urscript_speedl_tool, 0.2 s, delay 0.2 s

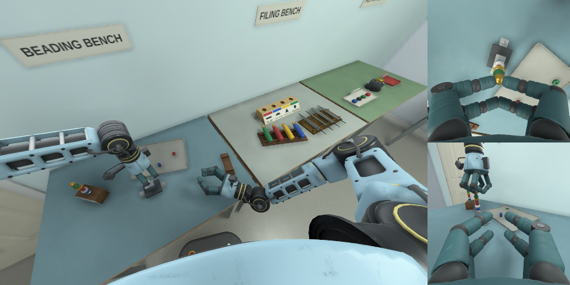R -42 521 230, -93 0 37, 37 1 93, 18, tips 19 -17 132, 19 17 131, -19 17 131, -19 -17 131. L -251 500 231, 0 100 0, -72 0 69, 6, tips 19 12 106, 19 -11 107, -19 -5 107, -19 4 107. Base. Camera 618, 0 79 61, 100 0 0

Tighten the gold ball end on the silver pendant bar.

speedl(in_tool([0.000, 0.000, 0.000, 0.00, 0.00, 0.00]), a=5) # right
rq_move(211) # right
set_thumb([0.000, 0.000, 0.000]) # right
set_index([0.000, 0.000, 0.000]) # right
set_middle([0.000, 0.000, 0.000]) # right
set_ring([0.000, 0.000, 0.000]) # right
speedl(in_tool([0.007, -0.035, -0.002, -0.01, 0.00, 2.00]), a=5) # left
rq_move(255) # left
set_thumb([0.000, 0.015, 0.018]) # left
set_index([0.000, -0.025, 0.026]) # left
set_middle([0.000, -0.023, 0.029]) # left
set_ring([0.000, 0.023, 0.031]) # left
set_base([0.000, 0.000, 0.00])
